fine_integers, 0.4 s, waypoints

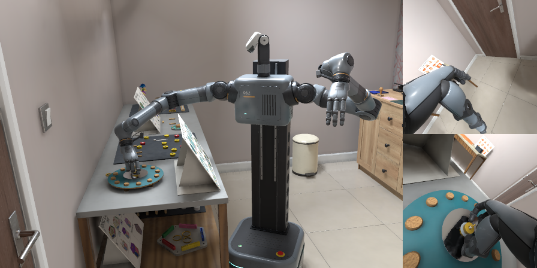R 543 -517 39, 0 -2 -100, 72 69 -1, 18, tips 17 23 107, 26 71 109, 6 43 74, -13 40 67. L 476 374 350, 0 0 -100, -100 0 0, 96, tips 17 13 122, 29 -106 123, 6 -107 125, -18 -107 121. Base. Camera 1896 460 736, -87 -39 -30, -39 92 -5
54330,-51680,3877,12240,28841,-226,1794,1711,2252,10736,2611,7052,10942,560,4339,7443,-1308,3994,6651,47628,37436,34995,-22210,22208,-1,9600,1684,1261,12196,2906,-10596,12350,560,-10688,12460,-1799,-10703,12098,0,0,0

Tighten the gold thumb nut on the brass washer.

54380,-51285,3838,7132,30553,-164,1783,1723,2269,10737,2673,7054,10943,560,4341,7455,-1314,3994,6663,47668,37441,34935,-22211,22223,0,9600,1684,1261,12196,2906,-10596,12350,560,-10688,12460,-1799,-10703,12098,-12,-2,1
